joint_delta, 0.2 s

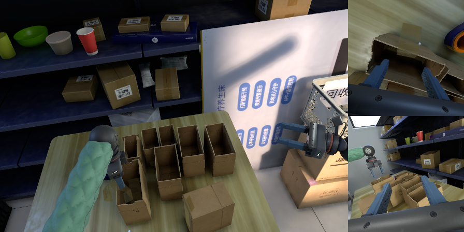R joints 105 19 -117 120 -45 -34 141, 618 267 340, 26 97 0, 97 -26 0, 61. L joints 97 105 -96 103 88 -90 -64, 477 829 217, 0 0 -100, 89 46 0, 69. Torso joints 646. Camera 25 492 979, 70 17 -69, 15 -99 -9

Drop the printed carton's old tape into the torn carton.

L482498482499496536501499
